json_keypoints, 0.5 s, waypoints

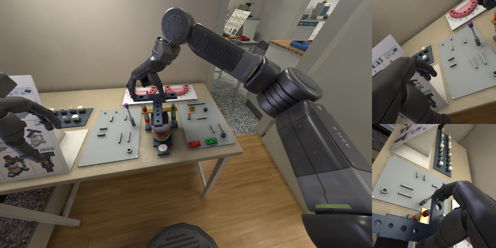R 549 28 994, -3 0 -100, 27 96 -1, 83, tips 15 -2 125, 23 93 126, 6 98 125, -10 43 56, -22 41 51. L 394 248 1013, 1 0 -100, -99 -17 -1, 74, tips 15 -2 124, 24 -91 126, 7 -92 125, -10 -40 66, -21 -39 59. Base. Camera 172 -16 1247, 67 -16 -72, -20 -98 4
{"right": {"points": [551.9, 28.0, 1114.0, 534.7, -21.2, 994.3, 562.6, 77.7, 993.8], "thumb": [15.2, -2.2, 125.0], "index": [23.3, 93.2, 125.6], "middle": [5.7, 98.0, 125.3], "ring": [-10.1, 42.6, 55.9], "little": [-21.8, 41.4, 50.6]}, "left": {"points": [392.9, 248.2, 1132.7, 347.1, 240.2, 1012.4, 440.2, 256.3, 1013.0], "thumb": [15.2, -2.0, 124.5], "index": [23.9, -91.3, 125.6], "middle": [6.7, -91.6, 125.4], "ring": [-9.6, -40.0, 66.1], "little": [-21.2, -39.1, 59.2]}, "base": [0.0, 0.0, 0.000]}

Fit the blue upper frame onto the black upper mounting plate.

{"right": {"points": [552.5, 28.0, 1105.7, 536.7, -13.9, 986.0, 560.6, 70.7, 985.6], "thumb": [14.2, 21.8, 125.0], "index": [22.5, 78.8, 126.3], "middle": [5.5, 86.0, 125.3], "ring": [-10.6, 42.1, 56.3], "little": [-21.1, 40.7, 51.3]}, "left": {"points": [393.0, 248.1, 1132.7, 347.1, 240.3, 1012.4, 440.4, 256.4, 1013.0], "thumb": [15.2, -1.6, 124.5], "index": [23.9, -91.4, 125.5], "middle": [6.7, -91.8, 125.4], "ring": [-9.7, -40.0, 66.2], "little": [-21.0, -39.1, 59.2]}, "base": [0.1, -0.1, 0.000]}
